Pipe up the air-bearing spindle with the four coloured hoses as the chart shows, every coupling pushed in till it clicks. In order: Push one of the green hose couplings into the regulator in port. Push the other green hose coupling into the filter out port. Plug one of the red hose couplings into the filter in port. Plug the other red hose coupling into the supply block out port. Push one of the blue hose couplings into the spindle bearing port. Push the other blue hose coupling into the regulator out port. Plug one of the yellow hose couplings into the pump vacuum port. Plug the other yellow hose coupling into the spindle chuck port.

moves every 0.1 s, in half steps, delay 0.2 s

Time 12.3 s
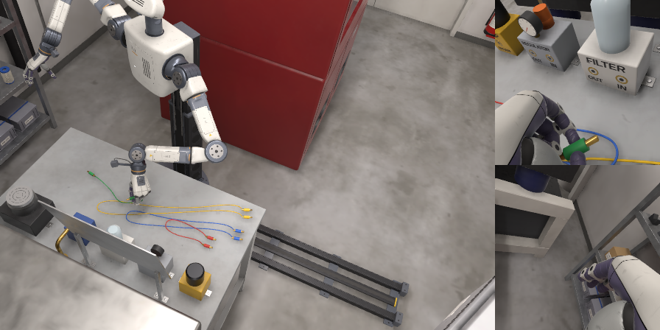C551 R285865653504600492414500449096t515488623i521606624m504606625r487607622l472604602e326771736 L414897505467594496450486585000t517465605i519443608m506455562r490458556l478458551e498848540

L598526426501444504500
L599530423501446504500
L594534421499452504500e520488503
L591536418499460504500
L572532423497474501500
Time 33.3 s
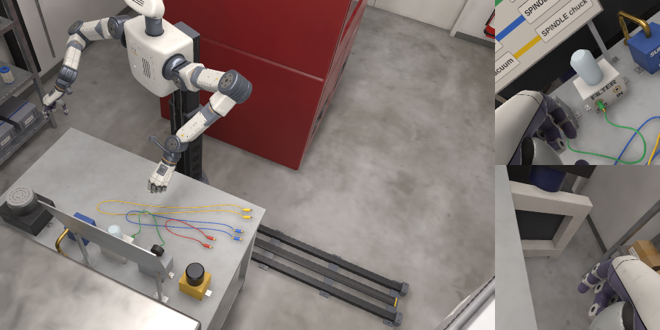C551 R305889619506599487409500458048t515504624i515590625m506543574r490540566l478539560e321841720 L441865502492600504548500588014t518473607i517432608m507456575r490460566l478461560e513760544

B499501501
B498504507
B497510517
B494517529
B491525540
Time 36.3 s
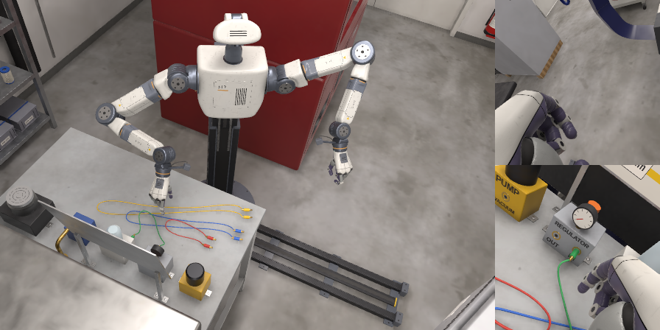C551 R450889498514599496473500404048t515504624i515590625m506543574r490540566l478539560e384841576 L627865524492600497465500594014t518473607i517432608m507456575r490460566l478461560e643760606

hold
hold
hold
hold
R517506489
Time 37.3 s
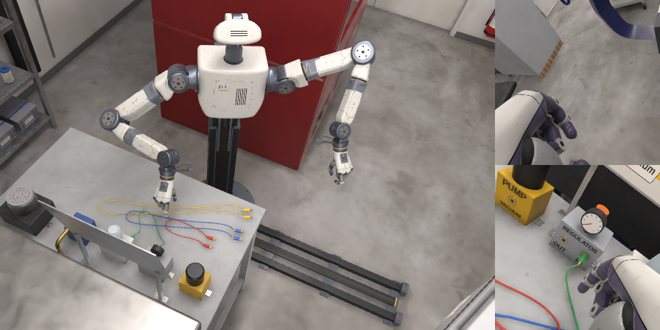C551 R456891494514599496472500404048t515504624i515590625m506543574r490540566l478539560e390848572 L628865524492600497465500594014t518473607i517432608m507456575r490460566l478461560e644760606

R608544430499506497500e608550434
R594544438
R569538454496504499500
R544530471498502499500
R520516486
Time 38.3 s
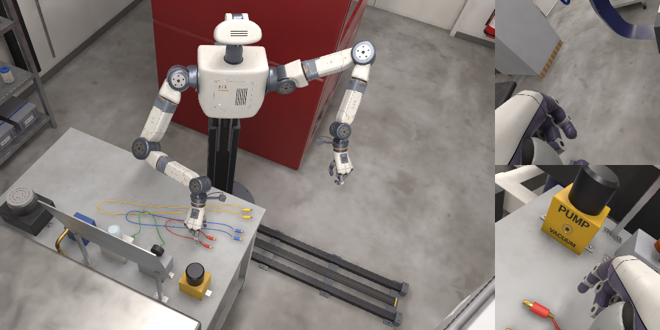C551 R487905474516599494467500405048t515504624i515590625m506543574r490540566l478539560e423865553 L628865524492600497465500594014t518473607i517432608m507456575r490460566l478461560e644760606

R513514464
R521532448
R523548447
R517556459499500497500
R509552475
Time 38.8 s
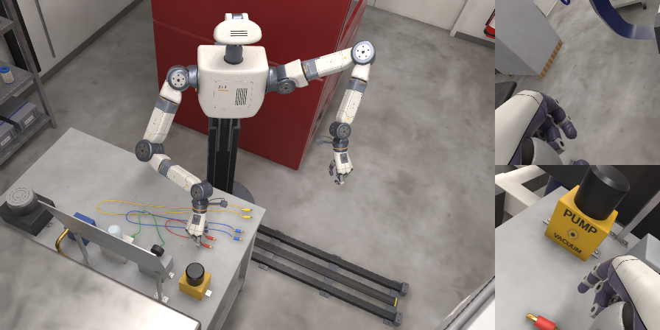C551 R490909467516599495468500405048t515504624i515590625m506543574r490540566l478539560e427865551 L628865524492600497465500594014t518473607i517432608m507456575r490460566l478461560e644760606

R503540491
R501526496
R501512498
Re498496495
hold
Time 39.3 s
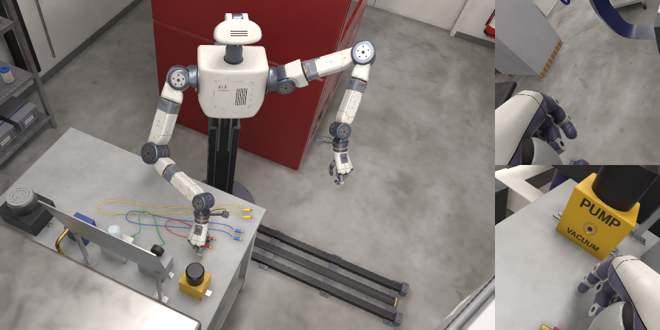C551 R492919463517598494468500405048t515504624i515590625m506543574r490540566l478539560e433867549 L628865524492600497465500594014t518473607i517432608m507456575r490460566l478461560e644760606

R500498500
hold
R499502502t500503495i500495492
R500506500t500505493
R500510500t500504493i500496493
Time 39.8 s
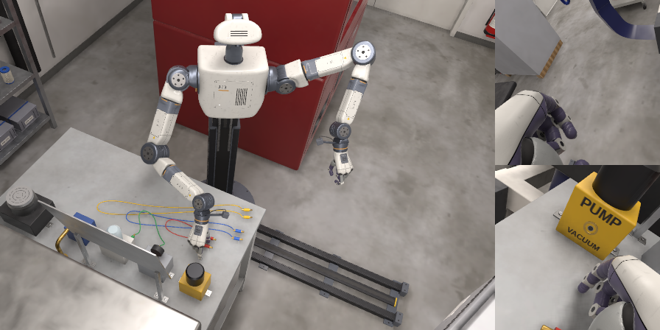C551 R492919463517598494467500405047t515504624i515589624m506543574r490540566l478539560e433866549 L628865524492600497465500594014t518473607i517432608m507456575r490460566l478461560e644760606

R500514500t499504491i500496492
R500514500t500505491i500495492
R500514500t501505492i501496493
R500512500t501505495i501496497
R500512500t501504497i501495499
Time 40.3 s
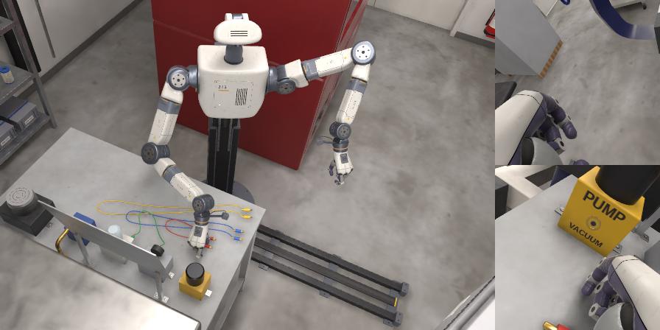C551 R492921463517598494467500405034t515513610i515579610m506543574r490540566l478539560e433867549 L628865524492600497465500594014t518473607i517432608m507456575r490460566l478461560e644760606

R500510500t501505499
R500508500t501505499i501495499
Rt500505500i500495500
Ri500495500
Rt500502500i501495500
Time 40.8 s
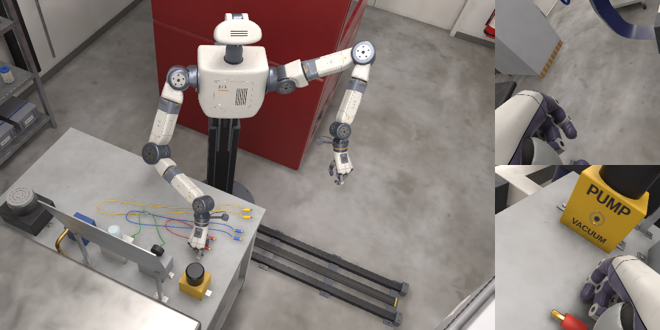C551 R492924463517598494468500405023t517520606i517573607m506543574r490540566l478539560e434867550 L628865524492600497465500594014t518473607i517432608m507456575r490460566l478461560e644760606

Rt500502500i501495500
Rt501503500i501495500
Rt500504500i500495500
Rt500504500i500495500
Rt500504500i500495500
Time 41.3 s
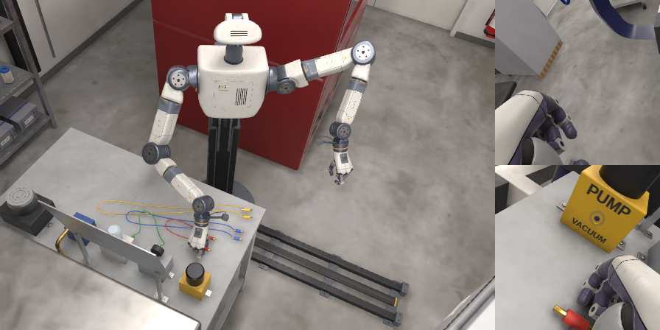C551 R492924463517598494467500405015t517524606i518565608m506543574r490540566l478539560e434867550 L628865524492600497465500594014t518473607i517432608m507456575r490460566l478461560e644760606

Rt501504500i501495500
Rt501504500i501495500
Rt500504500i500495500
Rt500504500i501495500
Rt500504498i501495497m500500499
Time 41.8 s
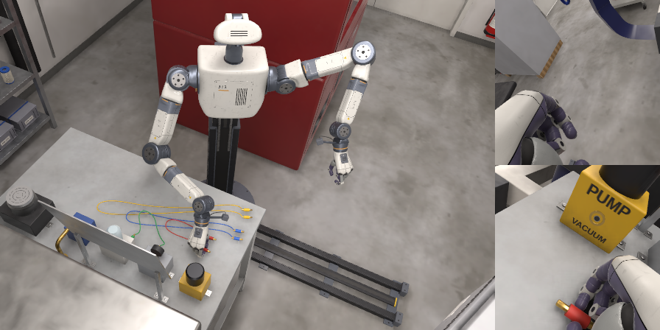C551 R492924463517598494467500405005t518530606i519558608m506543574r490540566l478539560e434867550 L628865524491600497465500594014t518473607i517432608m507456575r490460566l478461560e644760606

Rt501514492i503487490m500500497r500500498l501501498
Rt503523486i505479483r500500497
Rt503524485i505478482m500500497r500500497l501500497
Rt504524485i506476482m500500497r500500497l500500498
R500496500m500500497r500500497l500500498
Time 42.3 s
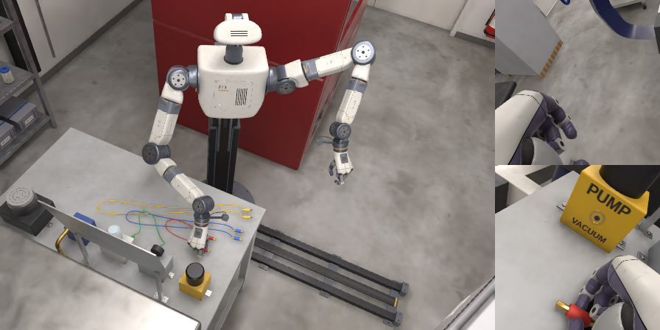C551 R492924463517598494467500405001t518534605i519556607m506543572r490540564l479540558e434867550 L628865524491600497465500594014t518473607i517432608m507456575r490460566l478461560e644760606

R493482502m500500497r500500497l500500498
R482464509500502500500t503523485m500500497r500500497l501501498
R453450524501516498500
R427444538503532497500i506475481m500500497r500501497l500501498
R407452546502546494500e446502538
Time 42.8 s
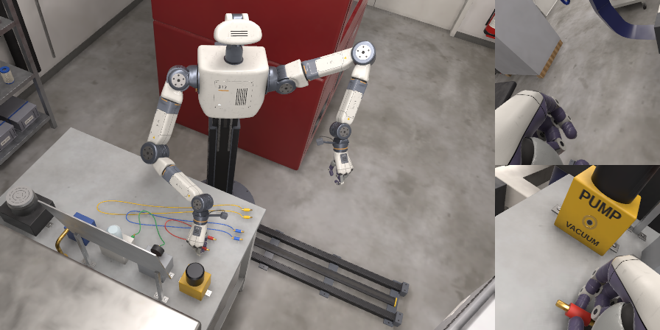C551 R490920464517598494467500406000t518535605i519556608m506544567r490540559l479540554e432867550 L628865524491600497465500594014t518473607i517432608m507456575r490460566l478461560e644760606

R407464546503554492500e454502539
R410476545503558492500m500501498r499501499l500501498e464506540
R413482541503560492500e473508539
R416486540501560492500e478510539
R416488540499562491500i506475480r500502499e482508538
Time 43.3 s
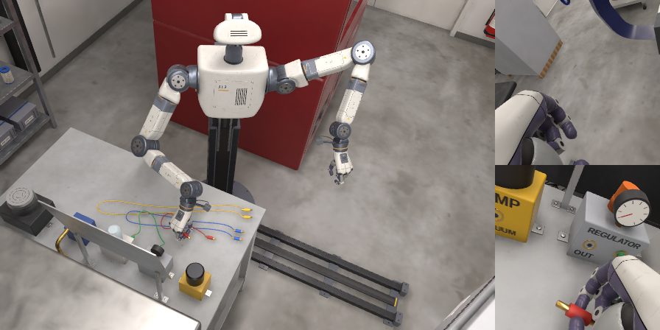C551 R469910474519597488433504426000t518535605i519556608m506544563r490541557l478542552e421867559 L628865524491600497465500594014t518473607i517432608m507456575r490460566l478461560e644760606

R416490540499562491500
R416492540499562491500
R414494540498562493500
R415494538496560494500
R415496536496560494500e489506530
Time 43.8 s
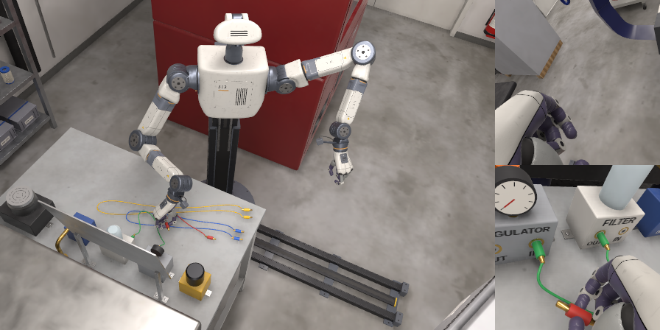C551 R449907482518596478406510468000t518535605i519556608m506545563r490543556l478542551e417869568 L628865524491600497465500594014t518473607i517432608m507456575r490460566l478461560e644760606

R413498535496560494500e490504528
R410502534496560494500e493504527
R408504533493558495500e494504528
R403506527494554498500e491502525
R403508521494548498500e490498518
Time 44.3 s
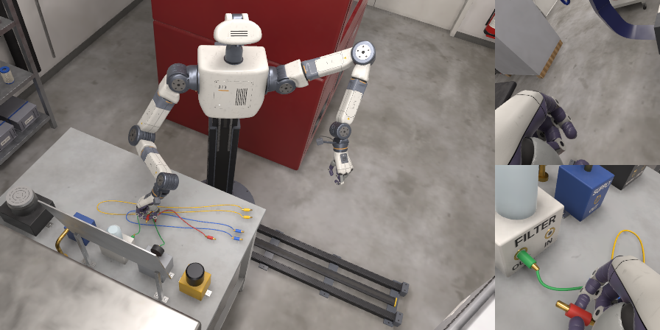C551 R428907490509594467402515515000t518535605i519556608m506545563r490543556l478542551e414871576 L628865524491600497465500594014t518473607i517432608m507456575r490460566l478461560e644760606

R422512504496530499500
R450514493
R476508489
R491502495
hold
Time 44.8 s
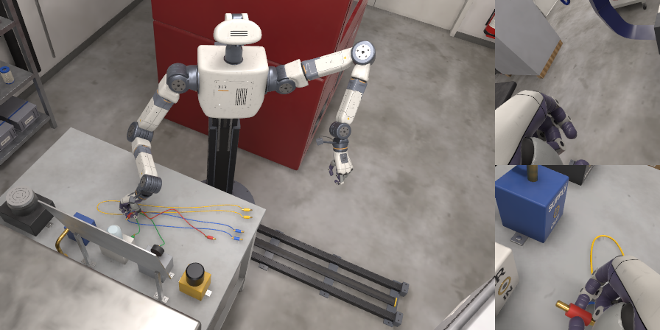C551 R410909492501593462410518540000t518535605i519556608m506545563r490543556l478542551e412871579 L628865524492600497465500594014t518473607i517432608m507456575r490460566l478461560e644760606

hold
hold
R498504493505500498500
R493510483510498495500
R487518466518496491500
R480522455522496491500
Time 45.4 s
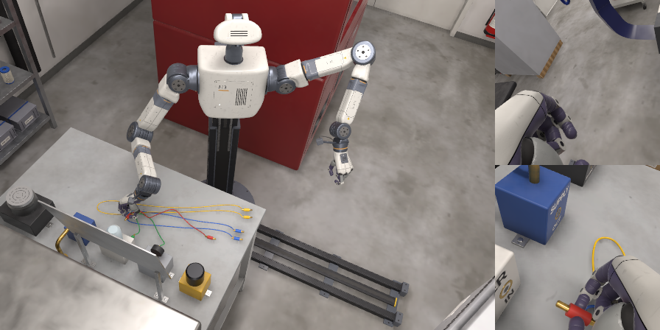C551 R409909491501593463410517540000t518535605i519556608m506545563r490543556l478542551e412870579 L628865524492600497465500594014t518473607i517432608m507456575r490460566l478461560e644760606

R478522448517498493500
R478518450510498495500
R484510462
R488504474
R493500485
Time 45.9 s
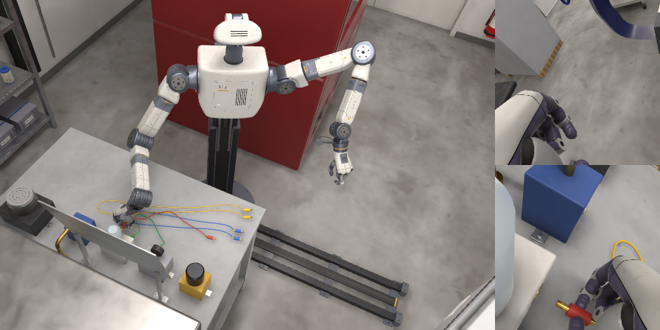C551 R405914482508597476410517541000t518535605i519556608m506545563r490543556l478542551e415867566 L628865524492600497465500594014t518473607i517432608m507456575r490460566l478461560e644760606

R493500489
R495500490
R497500490
hold
hold
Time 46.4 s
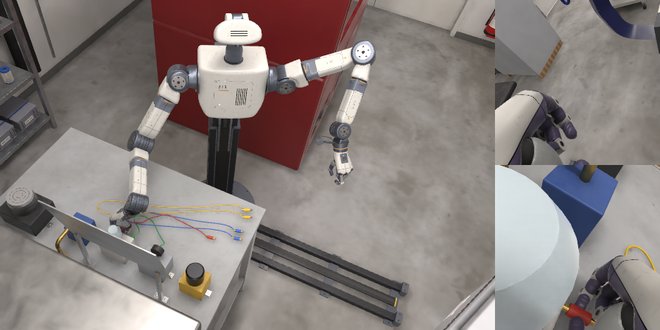C551 R403915477508597476410517540000t518535605i519556608m506545563r490543556l478542551e416866562 L628865524492600497465500594014t518473607i517432608m507456575r490460566l478461560e644760606

Rt504522486i506475479
hold
hold
R497500490
R495500483
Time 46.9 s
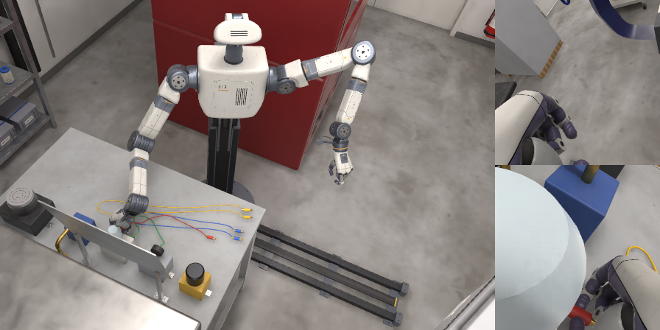C551 R403915477508597476410517540000t517535605i519556608m506545563r490543556l478542551e416866561 L628865524492600497465500594014t518473607i517432608m507456575r490460566l478461560e644760606

R494498475
R494496470
R492496469
R492496469t505523485i506475481
hold
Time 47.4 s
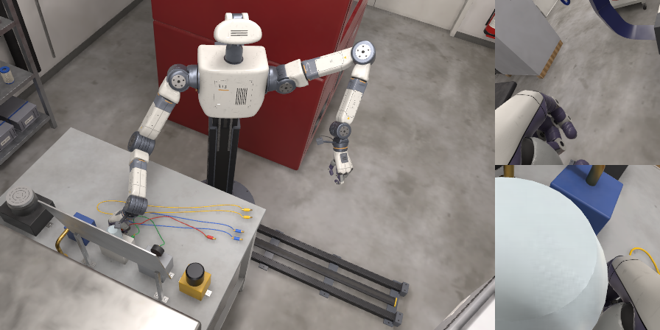C551 R402915475508597477410517541000t516535605i518557608m506545563r490543556l478542551e417865559 L628865525491600496465500594014t518473607i517432608m507456575r490460566l478461560e644760606

hold
hold
R500498489
R503500499
R503500503
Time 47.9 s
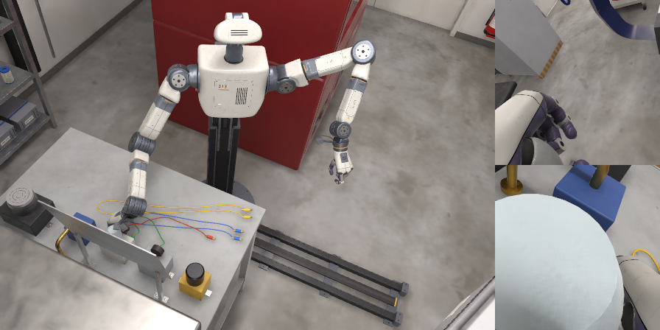C551 R401914474508597476410517541000t515536605i518557608m506545563r490543556l478542551e417864557 L628865525491600496465500594014t518473607i517432608m507456575r490460566l478461560e644760606

R502502505
R502500505
hold
hold
Rt502518490i504480487
R502500501t501507497i502492497
